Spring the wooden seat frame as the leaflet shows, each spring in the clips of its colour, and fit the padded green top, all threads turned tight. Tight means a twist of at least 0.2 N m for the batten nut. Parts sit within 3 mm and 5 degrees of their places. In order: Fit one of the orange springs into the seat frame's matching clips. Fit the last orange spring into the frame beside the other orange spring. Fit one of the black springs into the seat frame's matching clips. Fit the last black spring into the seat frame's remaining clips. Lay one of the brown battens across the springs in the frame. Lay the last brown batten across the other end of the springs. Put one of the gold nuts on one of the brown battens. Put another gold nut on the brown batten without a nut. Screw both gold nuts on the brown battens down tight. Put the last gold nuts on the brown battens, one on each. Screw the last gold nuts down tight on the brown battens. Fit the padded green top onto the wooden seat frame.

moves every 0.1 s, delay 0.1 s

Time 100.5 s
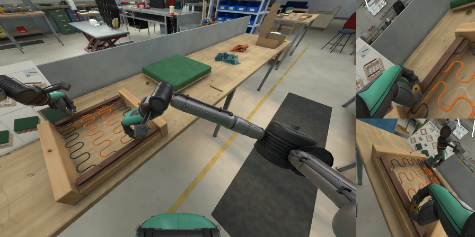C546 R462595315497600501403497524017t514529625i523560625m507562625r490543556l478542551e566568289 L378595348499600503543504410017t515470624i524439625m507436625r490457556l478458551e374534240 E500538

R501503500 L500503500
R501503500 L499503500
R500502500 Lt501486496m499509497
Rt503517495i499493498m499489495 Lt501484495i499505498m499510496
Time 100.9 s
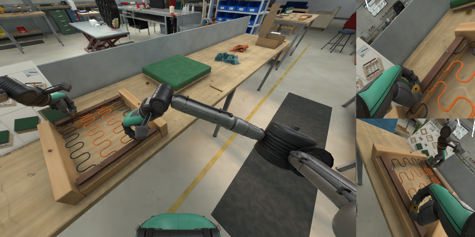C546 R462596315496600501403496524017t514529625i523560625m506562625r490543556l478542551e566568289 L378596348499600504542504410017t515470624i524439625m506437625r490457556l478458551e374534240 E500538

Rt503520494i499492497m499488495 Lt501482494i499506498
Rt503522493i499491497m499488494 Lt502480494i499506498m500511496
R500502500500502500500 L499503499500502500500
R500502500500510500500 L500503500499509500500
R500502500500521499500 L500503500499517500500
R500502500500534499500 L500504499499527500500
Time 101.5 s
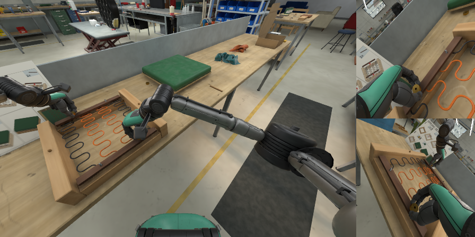C546 R462596315496600501405496529016t515529624i524559625m506562625r490543556l478542551e567569289 L378596348499600503538504407016t516469624i524439624m507437625r490457556l478458551e374534240 E500538

R500502500500543500500 L500504499499535500500
R499502500500547500500 L500504499499539499500
R499502500500548499500 L500504499500539499500
R500502500500546499500 L501503500500537499500t500481493
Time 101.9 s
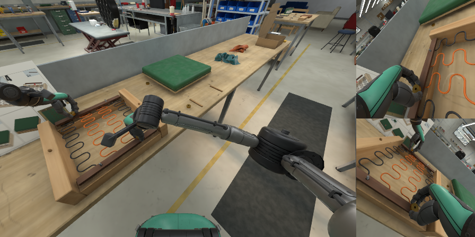C546 R462597316497600502435496576016t515530624i524560625m506562625r490543556l478542551e561572288 L378596348500600502493502400016t517469624i524439624m507437625r490457556l478458551e373534239 E500538

R500502500501542500500e465503497 L501503500500534499500
R500501500501529500500 L501503500501524499500
R500501499500514499500 L501503500501512499500
hold
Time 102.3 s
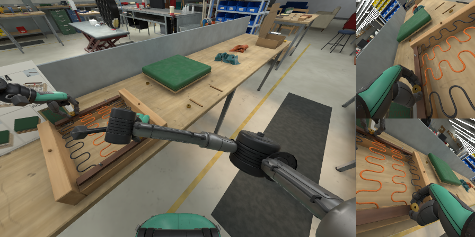C546 R462597316499600504488496599016t515530624i524560625m506562625r490543556l478542551e548574286 L378596347502600503448504415016t517470624i524440624m507438625r490457556l478458551e375535245 E500538

L502503501499501500500
hold
Rt502519494 Lt499481494i499504499m499509496
R501501499500499500500t501509498i499496499m500494498 L501502500500500500500t499491498i500502500m500504499
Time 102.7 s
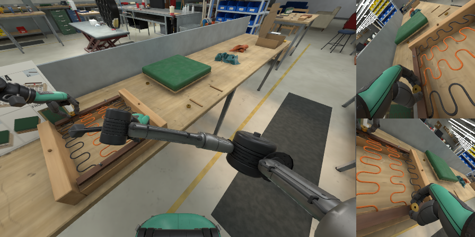C546 R462597316500600504489496599016t515530624i524560625m506563625r490543556l478542551e547573286 L378596347502600503447503415016t517470624i524441624m507438624r490457556l478458551e375535246 E500538

R502500499t500499500i500501500m500500501 L500501500500498500500t500499500i500499500m500499500
R502499499499493500500m500501500 L499500500499491500500t500501500
R502499500499486500500t500498500i500501500m500501500 L500500499499482500500t500501500i500498500m500498500
R502499500500479500500t500498500i500501500m500502499 L500499499500473501500t500502500i500498500m500498500
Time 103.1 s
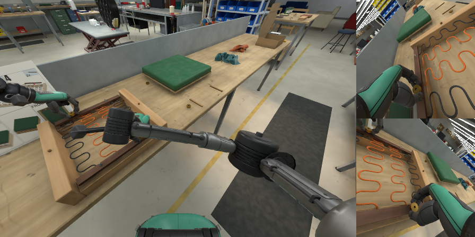C546 R462596315499600503482496598020t515529625i524562626m506564626r490543556l478542551e549573286 L378596347501600502455503411019t517472624i524439624m507436625r490457556l478458551e375535244 E500538

R502499499500474500500t499497500i500502500m500503500 L500498499500466501500t500503500i500497500m500497500
R501499499500471500500t499493500i500509500m500507500r500498504l501498502 L501498500500463500500t499505500i500492500m500493500r500501502l500500502
R501500500500470500500t500495500i499509499m500505500r500499503l501498506e524494503 L501499501500462500500i500492501m500493500r500502506l501502505
R501500501500470500500r500497504 L500499501501461501500m500495500r500501505l501503505e499497502
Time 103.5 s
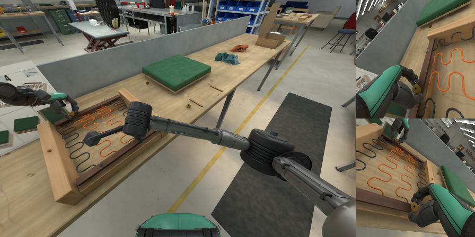C546 R463596315499600503443497582033t515522625i524570625m506570625r490541559l479540553e560572287 L378596347500600502509502400031t516476624i524431625m507429625r490458558l478458553e373535238 E500538

R501499501500469501500i499502500m500501500r500499505l500499503 L500499501501459501500t499501500m500499500r500503504l501502505
R501499501499465501500i500499500l500500502 L500498501500454501500r500502504l500500503
R501500501499461500500r500500504l500500502 L500500501499449501500l500500502e509491533
R500500501500460500500 L500500502500446501500l500500502
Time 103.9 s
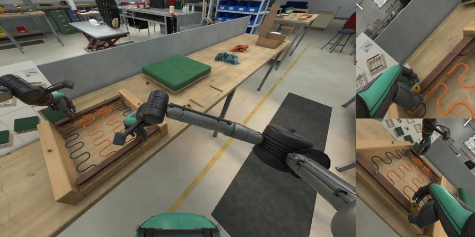C546 R463596316498600502410497544035t515522625i524572625m506571625r490540564l478539558e567569289 L378595347498600502568503426034t515477624i524429625m507428625r490461564l479460558e375532245 E500538

R500500501500459501500r500500502l500500502 L498499502500446502500r500499502
R500499501499459501500t500501500 L499500500499446502500
R500499501499459501500 L499500500499446501500e529496549
R500499501500459500500l501500500 L500500500499446501500
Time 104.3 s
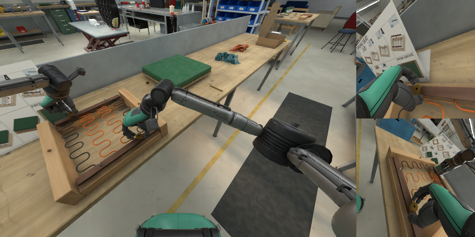C546 R463596316497600499401497486034t515522625i524571625m506571625r490540566l478539559e563565290 L378595348496600501600504495034t515478624i524429625m507428625r490460566l479460559e384530264 E500538

R500499501500460500500 L500500500499447501500
R499500501500465500500 L501501499499453500500
R499499501500472501500 L501500499499463500500
R500500499500484500500 L501500499499479500500
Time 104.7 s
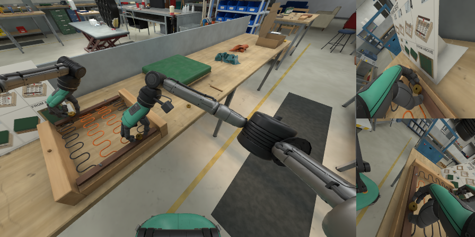C546 R463596316497600498418497443034t515523625i524571625m506571625r490540566l479539559e554562292 L378595348497600498584504554034t515478624i524429625m507428625r490460566l479460559e395533277 E500538

hold
L500499499500499500500
hold
R500500500500500500500
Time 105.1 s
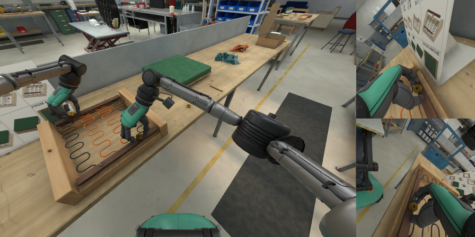C546 R463596316497600498423497436034t515523625i524571625m506571625r490540566l479539559e550561293 L378595348497600497577504564034t515478624i524429625m507428625r490460566l479460559e399534281 E500538

Rt500501500i500501500m500499500 Li500501500
Rt500507500i500495500m500494500 Lt500494500i500507500m500506500
Rt500512500i500489500m500488500 L500500500t500488500i500512500m500511500
L500500501i500508500m500511500
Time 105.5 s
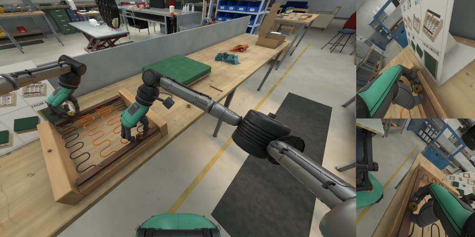C546 R463596316497600498423496436027t515526625i524569625m506568625r490540566l479539559e550561292 L378595347497600497577504564028t515475624i524433626m507431625r490460566l479460559e399534281 E500538

R500500500501501500500t500505500i500496500m500498500 L501500501500501500500t500499500i500506500m500505500
R501500500500503500500t500506498m500497498 L501500500500503500500t501496498i499503499m499502499e498496498
R501501500500504500500t501514495i499496498m500494496r500500498l500500498 L500501500500505500500t501487496i498507498m499506497r500500498l500500498e497494498
R500500500500510500500t502521492i498492497m500489495r500500497 L501500500500511500500t502479493i498510496m499509496r500500497e491495493
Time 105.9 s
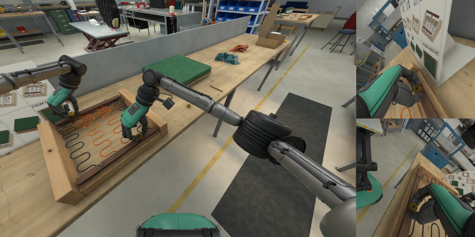C546 R463596316497600498421497439018t515531625i524564625m506564625r490540565l479539559e551562292 L378595348497600497579504561018t515471624i524439626m506436625r490460565l479460559e399533281 E500538

R500500499500520500500t502521492i498491497l501500497 L501500500500520499500t502479493m500509496l501500497
R500500499500533500500i498490497m499489496r500500497 L501500500500532499500t502479493i498511496m500510496r500500497
R500500499500545500500r500500497l501501498 L501499499500545499500t501480493r500500497l501499498
R500500499500552500500t503520493l500500498 L501499499500553499500l500500498e466493457
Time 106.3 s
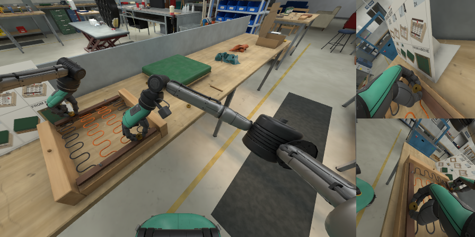C546 R463596316497600499405497470016t515532624i524564625m506563625r490540562l479539556e558564291 L378595348496600498595504530016t516469624i524439625m506436625r490460562l479460556e393531275 E500538

R500500498500555500500r500500497l500500498 L501500499500555499500r500500497l500500498
R500500498500555500500 L502500499501555499500
R499500499500555500500r500501497l500501498 L502500499501555499500t500480493r500499497l500499498
R499500499500555500500 L501500499500555499500
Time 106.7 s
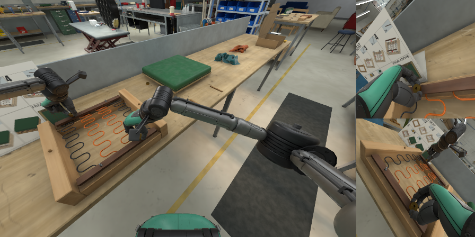C546 R463597316497600501411497546016t515532624i524564625m505563625r490540559l479539554e568567289 L378596348496600501588504452016t516469624i523439625m506436625r491460559l479460554e380531256 E500538

R499500499501554500500 L501500499500554499500
R499499500501550500500r500501498l500501498 L501500498500550498500m500511495r499499499l500499498
R499499500500545499500 L501500498500545498500
R499499500500542499500e460498500 L500500499500541498500
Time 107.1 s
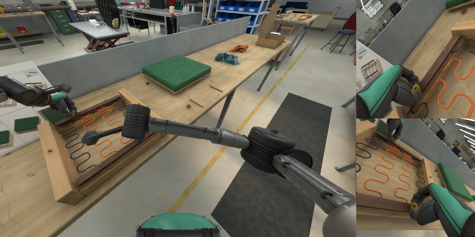C546 R463597316498600504466496594016t515532624i524564625m505562625r490541557l478541552e557571288 L379596347498600502531503405016t515468624i523439625m506435625r490459557l478459552e374534240 E500538

R499500500500540499500r499502499e464484506 L500500499501539499500t500482494r500499499
R499500500500538499500e467473509 L499499500501537499500
R500499500500528499500e475476506 L500499500501527499500
L500499500500513499500
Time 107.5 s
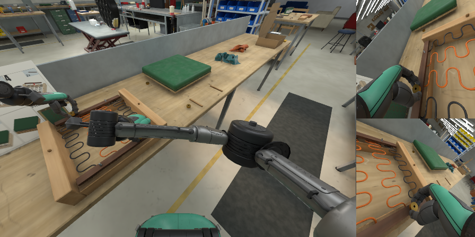C546 R463596315500600504520496598016t515532624i524564625m505562625r490543556l478541551e543566289 L378596347500600503477503403016t515469624i523440625m506436625r490458556l478458551e374535239 E500538

R501499500499504499500 L500499500500504500500
R501499500499501499500 Lt500487496i499506498m500508497r500499499
hold
Rt502514496i499494498m501494498
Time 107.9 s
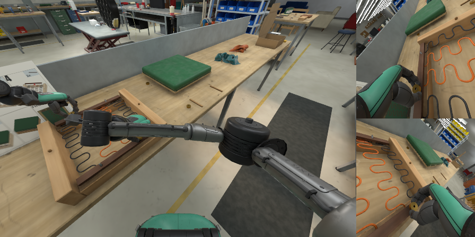C546 R463597315501600504527496596016t515532624i524564625m505562625r490543556l478541551e540564290 L378596347501600503471503404016t515469624i523440625m506436625r490457556l478458551e374535240 E500538

R500499500500499499500t501507498i499497499m500497499 L500499500500499500500t500494498i500503499m500504499
R500499501500498500500t499500500i499500500m499500500e502494504 L500499500500498500500t500499500i499500500m499500500r500501500
R500500501500491500500t500499500i500501500m499501500e510486508 L499499500500491500500t500501500i500499500m500499500
R501500500500481500500t500499500i500502500m500502500e521479512 L500500500499481500500t500501500i500498500m500498500
R501500499500472500500t500499500i500503500m501502500e529479512 L500500500499471501500t500501500i500498500m500498500
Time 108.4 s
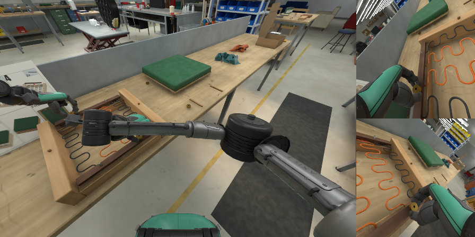C546 R463596316501600504521496598020t515529625i523565625m504563626r490543556l478541551e542561291 L378596347501600503476503403019t515471624i523439625m506435625r490458556l478458551e374535239 E500538

R502500500499466500500t500498499i500504500m500503499 L501501499500465501500t500502500i500497500m500497500
R502500500499462500500t500498499i500501500 L501500500500462501500t500503500i500497500m500497500e499496502
R501500500499458500500t500498499m500502500 L500499501500458501500t500502500
R501500499499453500500t500498500m500502500r500499502l500499501 L500498502501453501500m500501500
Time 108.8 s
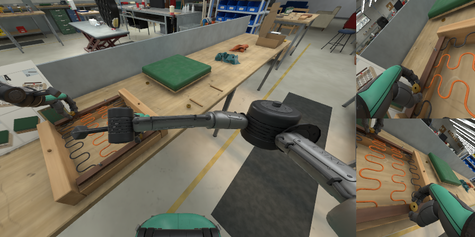C546 R463596316499600504475496597025t515527624i523568625m505566625r490543556l478541551e555555295 L378596347499600502523502403025t514473624i524435626m506431625r490458556l478458551e373534238 E500538

R501500500499450500500m501501500r500498504l500499503 L500500501501449501500i500498500r500500503l500501501
R501500501500449501500t500499501i500501500m501501500r501497505 L500500502500448501500i500498500r500501504l500502505e514491541
R501500501500449501500r500499506l501499506 L500500502499449501500r500501503
R501499502499451501500l501500504 L499500501499451501500i500499500r500500502
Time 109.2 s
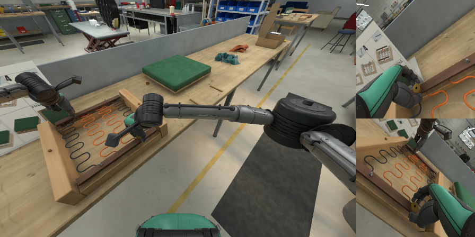C546 R463597315498600502413498550028t515525624i524568625m506568625r490540560l478540554e570552294 L378596348497600502586503449027t514474624i524433625m506432625r490459559l478460554e379530254 E500538

R500498502499453501500r500500504 L500500500499452501500m500499500r500500502l500500503e525496543
R499499501499452501500l500500502 L500501500499451501500
R500500501499450501500r500500502 L500500501499450501500t501501500r500500502
R499499501499452501500e465502503 L500501500499452500500r500500502l501500502
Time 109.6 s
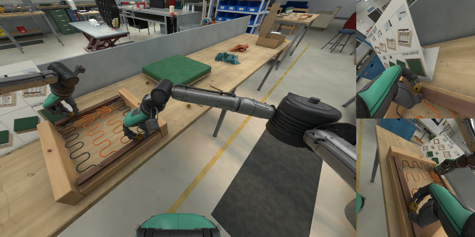C546 R463596316498600500400498492028t515525625i524568625m506568625r490540565l478540558e567552295 L378595348496600500600504508027t514474624i524432625m506432625r490459561l478460557e387530268 E500538

R499499500500457501500r500500501 L500500500500457500500
R499499500500471501500l501500501 L500500499500472500500r500500502
L501500499500488500500r500500502
Ll500501501
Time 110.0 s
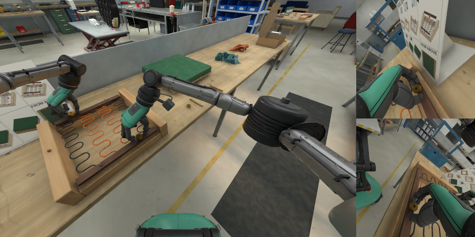C547 R463596316497600497423496436028t515525625i524568625m506568625r490540566l479540559e553553295 L378596348497600498577504563028t515475624i524432625m506431625r490459563l479460559e399534281 E500538

Lr500500502
Rt500502500m500499500 Lt500499500i500501500m500501500r500501502
Rt500506500i500495500m500496500 Lt500494500i500505500m500505500
R500499499i500491500 Lt500490500
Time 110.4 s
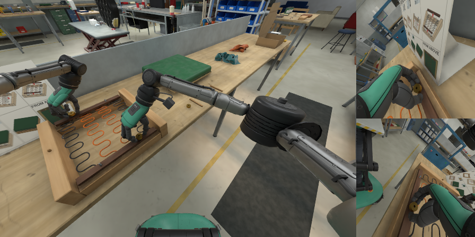C546 R463596316497600498423496436028t515525625i524568625m506568625r490540566l479540559e553553295 L378595348497600498577504564028t515475624i524432625m506432625r490459566l478461560e399534281 E500538

Rt500505500i500496500m500496500 L500499500500501500500t500496500i500505500m500505500
R500499499500501500500t500500499i500501500m500495500 Lt500500499i500501500m500501500
R500500500500503500500t501506498i500498499m500498499 L500499499500502500500t501492497i499505498m500505498r500500499l501499499
R500500500500504500500t502515495i499493498m500495497r500500497l500500498 L501499500500505500500t501483494i499508497m500508496r500500497l501500497e497495497
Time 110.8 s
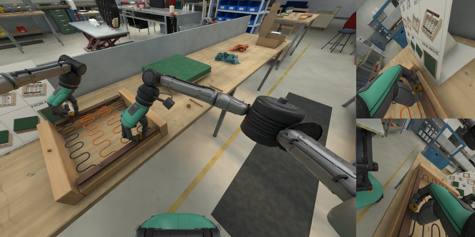C546 R463596316497600498423496436020t515529625i524564625m506564626r490540566l479540559e553553295 L378595348497600498577504563021t515471625i524436626m506435626r490460566l478461560e399534281 E500538

R501500500500511500500t502516495i499492498m500495497 L501499500500512500500t502478493i498510496m500510495e492491493
R501499499500521500500t501514497i499494499r500500497l500500497 L501499499500521500500m500509496r500500497l501500497
R500499499501532500500t501514496i499493498m500494498r500500497 L501499499500532499500t502481494m500510496r500500497l501500497
R500500499501542500500r500500497l501501498e534492499 L501499499500543499500
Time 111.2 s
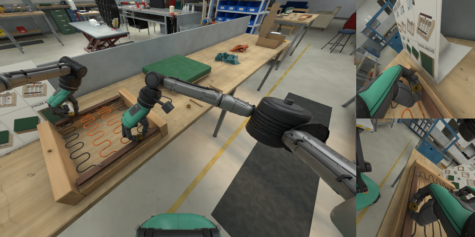C546 R463596316497600498413497451018t515531624i524563625m506564625r490540563l479540557e558553295 L378596348496600498587504549017t516468624i523437625m506436625r491460563l479461557e396531277 E500538

R500500498500547500500t502514496r500500497l501501498 L501499499500548499500t501482494i499510497r500500497l500500498
R500500498500547500500t502515496i498493498m500493498r500500497l500501498e521492498 L501499499500547499500r499500497l500500498
R500500499500546500500t503517495i498492498m500492497l500500498 L501499499500546499500
R500500499500547500500t504519493i498491497m500491496r500501497l500500498 L501499499501547499500r500499497l500499498
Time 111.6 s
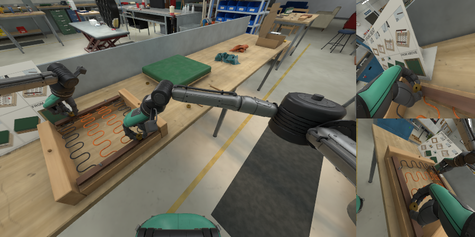C546 R463596316497600501401497512017t514531624i524563625m506564625r490540560l479541555e570550295 L378596348496600500599504486017t516468624i524437625m506436625r491460560l479461554e383530263 E500538

R500500499500548500500t504520493i498490497m500490496l500501498 L501499500501548499500
R499500500500549500500l500501498 L501499499500549499500
R499500500500551500500r499501499 L502499499500551499500
R499499500501549500500 L502499499500549499500t500482494r499499499l500499499
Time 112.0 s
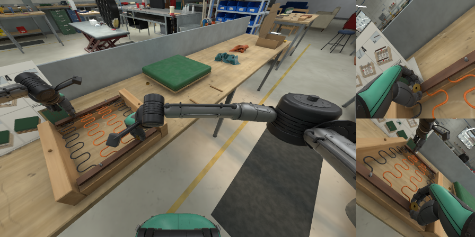C546 R463597316498600502437497578017t514532624i524562625m506564625r490541557l478542552e563552295 L378596347498600502559503420016t516468624i524438625m506436625r491459557l479460552e374533242 E500538

R499499500501544499500e460504501 L501500499501544499500
R500499501500541499500t505520493r500501499l500500499 L501499500501540499500
R500499501500539499500e461499498 L501499500500538499500r500498499l500499500
R500499500500537499500e463488498 L501499500500537499500
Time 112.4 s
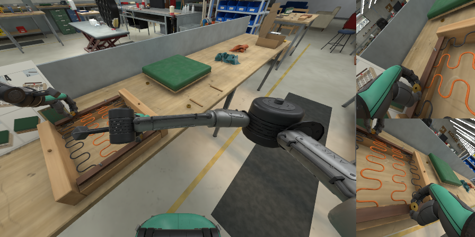C546 R463596315499600504488496599017t514531624i524562625m506564625r490542556l478542551e552554295 L378596347499600503507503400016t514468624i524438625m506436625r490459556l478459551e373535237 E500538

R500499500500525499500 L501499500501525499500
R500499500500511499500e488493499 L502499500501511500500
R501499500
hold
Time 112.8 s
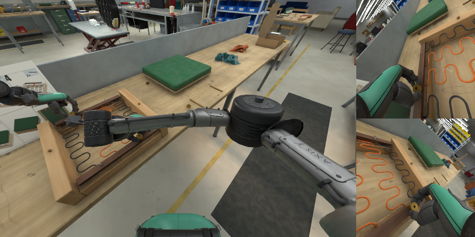C546 R463597315500600504524496597017t514531624i524562625m506564625r490542556l478542551e542551295 L378596347501600504472504404016t514469624i524438625m506436625r490457556l478458551e374534240 E500538

Rt503515496i499493498m499493498r500501500 Lt502483494i498506498m500508496
Rt501506498i499497499m500497499 L501499500499499500500t501493498i499503499m500504499
R500499500500498500500t500499500i500501500m500501500r500499500 L501499500499497500500t500501500i500499500m500499500
R501500500500489500500r500499500 L501499500499489500500t500501500
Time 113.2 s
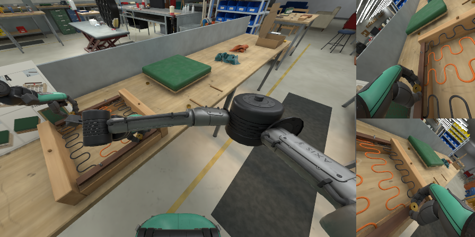C546 R462596315501600504524496597018t514530624i524563625m506564625r490543556l478542551e541550295 L378596347501600503472503404018t514470624i524438625m506436625r490457556l478458551e374534240 E500538

R501500500500479500500t500499500i500502500m500502500 L501499500500479500500t500501500i500498500m500498500
R501500500499471500500t500499500i500502500m500502500 L501500500500470501500t501501500i500498500m500498500
R502500500499465500500t500497500i500503500m500503500e534492505 L501500500500465501500t501502500i500497500m500497500
R502500500500462500500m500501500 L501500501500461501500e500496504
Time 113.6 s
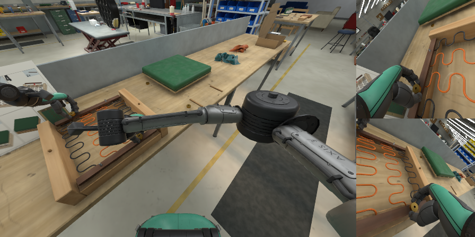C546 R462596316500600504491496600023t515528624i524565625m506567625r490542556l478542551e548549296 L378596347499600503505503400022t514472624i524436625m506433625r490457556l478458551e373535238 E500538

R502500500500457500500i500502500 L500499501500456501500m500499500r500501501l500500501
R501500500499453500500m500501500r500499502l500500503 L499498501501452501500t500501500i500499500r500502504l501502503
R501500500499451500500i500501500m500501500r500499506l500499503 L500500500500451501500i500498500l500501503
R501500500499452501500i500501500r500499505l501498506e525490498 L500499501500452501500r500501506l501502505
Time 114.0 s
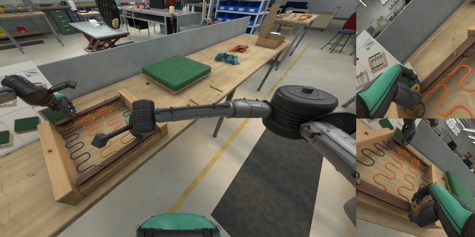C546 R463597316499600503427497569027t515526624i524567625m506568625r490541558l478541553e567546296 L378596347498600502570503429026t514474624i524433625m506432625r490459559l478460553e375533246 E500538

R501500501499454501500l501499503 L500500501500453501500r500501505l500501503
R501499501499456501500r500500502 L499501501499454501500r500501504l500500503
R500498501499457501500r500500502l500500502 L500501500499455501500r500501503l500500502e523496541
R500498501499456501500 L500500500499455500500r500500502e527495542
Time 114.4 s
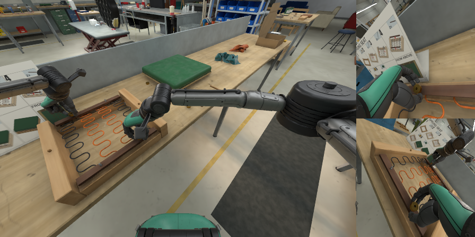C546 R463596316498600501402498518027t515526624i524568625m506568625r490541562l479540556e571543296 L378596348496600501598504480027t514474624i524432625m506432625r490460564l478460557e381532258 E500538

R499499501499455501500r500500502 L499499500499454500500t501501500r500500502l500500501
R499499501500455501500r500500502l500500502 L500500500499455500500l500500501
R499500500500457501500r500500502 L500501500499458501500e533507534
R499499500500466500500 L500500500499466501500
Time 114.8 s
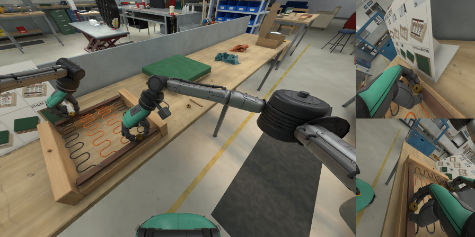C546 R463596316497600499410497456027t515526624i524568625m506568625r490541565l478540558e562549296 L378596348497600499590503544028t515475624i524432625m506432625r490460566l478460559e392532274 E500538

R500499500500481500500r500500501l501499501 L500499499500481500500
Ll501501501
L500499499
hold
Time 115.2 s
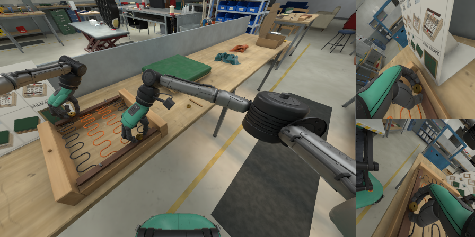C546 R463597316497600498424496435027t515526624i524568625m506568625r490541566l479539560e553550296 L378596348497600498577504564028t515475624i524432625m506432625r490460566l479461559e399534281 E500538

Rt500504500i500496500m500496500 Lt500496500i500503500m501504500
Rt500505500i500495500m500495500 Lt500491500i500508500m501505500
Ri500495500m500495500 Lt500496500i500509500
R500500499500501500500t500504500i500495500m500495500 L500499500500501500500t500501500i500504500m500505500
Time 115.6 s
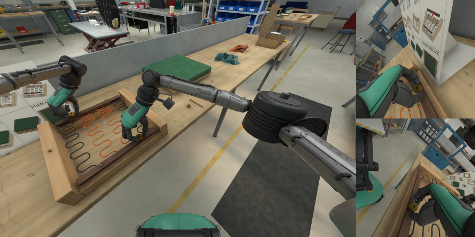C546 R463597316497600498424497436021t515529624i524565625m506565625r490541566l479539560e553550296 L378596348497600498577504564020t515471625i524436625m507435625r490460566l479461560e399534281 E500538

R500500499500502500500t500503499i499498499m500498499 L500500500500502500500t500494498i499501499m499503499r500500499l500500499
R500500500500504500500t501512497i499495499m500495498r500500498l500501498 L501500500500504500500t501485495i498504498m499506497r500500497l500500498
R501500500500508500500t502520493i498493497m500493496r500500497l500500497 L501500500500508500500t502477493i498507497m499508496l501500497
R501500500500517500500t502522492i499491497m499491496l501500497e518497501 L501499500500517500500t502481494r500500497
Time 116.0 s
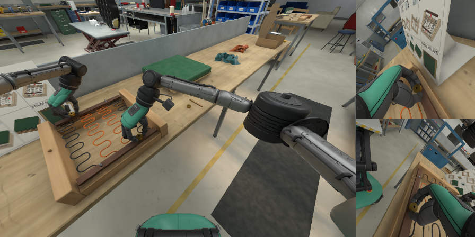C546 R463597316497600498421497439018t515530624i524563625m506564625r490541565l479539559e554550296 L378596348497600498580504560018t515470624i524436625m506437625r490460565l479461558e399534280 E500538

R500500499500527500500t502521493i499490497m499489496r500500497l501500497 L501499499500527500500t501487497i499506499m500506498r500500497l501499497
R500500499501537500500r500500497 L500499499500538499500i499507498r500500497
R500500499501544500500i498490497l500500498 L500499499500544499500r500500497l500500498e471491466
R500500499500545500500t503520493r500500497l500500498 L501500499500545499500t499487496i499508498r500500497l500500498
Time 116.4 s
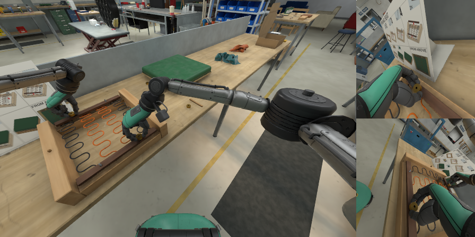C546 R463596316497600500402497478017t514531624i525562625m506564625r490540561l479539555e564548296 L378596348496600499598504520018t516469624i524436625m506437625r490460561l479460555e390531272 E500538

R500500499499543500500e514485500 L501500499500543499500t500484495i499508498m500507497l500500498
R500500499500543500500r500501497l500501498 L501500499500542499500t500481493i498510497m500509496r500499497l500499498
R500500499500544500500 L501500500500543499500l500499498
R500500500500546500500 L500499499501546499500
